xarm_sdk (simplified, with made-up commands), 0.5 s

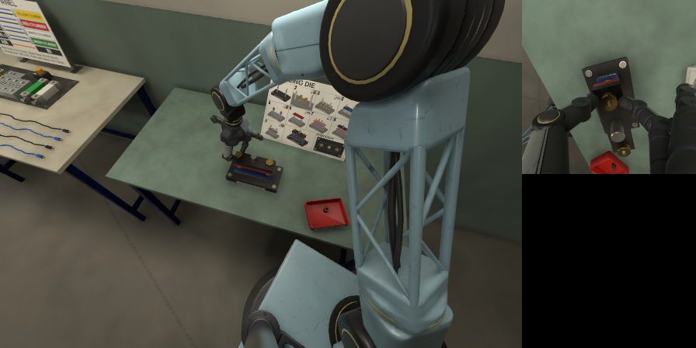R 374 580 145, 0 0 -100, 100 -4 0, 30, tips 0 -29 176, 30 110 169, 0 25 178, -30 113 167. Camera -3 240 822, 43 27 -86, 53 -85 0
arm.set_servo_cartesian([373.7, 579.7, 144.5, -180.0, -0.1, 87.6])
arm.set_gripper_position(170)
arm.move_thumb(0.0, -28.6, 175.9)
arm.move_index(30.3, 110.2, 168.7)
arm.move_middle(0.0, 25.2, 177.7)
arm.move_ring(-30.3, 112.9, 166.6)

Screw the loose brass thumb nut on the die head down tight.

arm.set_servo_cartesian([374.1, 579.6, 144.8, -180.2, -0.5, 143.3])
arm.set_gripper_position(175)
arm.move_thumb(0.0, -27.4, 175.9)
arm.move_index(30.3, 125.0, 156.7)
arm.move_middle(0.0, 24.9, 177.8)
arm.move_ring(-30.3, 124.4, 157.0)
